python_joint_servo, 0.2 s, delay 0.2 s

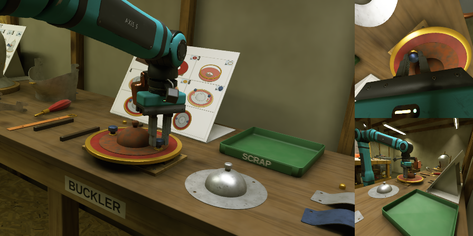R joints -26 -8 114 0 75 -57, 511 218 59, 0 0 -100, -99 13 0, 23. Camera 58 -403 342, 61 74 -28, 79 -61 7
arm.servo_j([-0.450, -0.147, 1.984, 0.001, 1.304, -0.992])
arm.gripper.move(0.023)

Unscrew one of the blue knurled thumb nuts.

arm.servo_j([-0.450, -0.147, 1.984, 0.000, 1.305, -2.078])
arm.gripper.move(0.000)
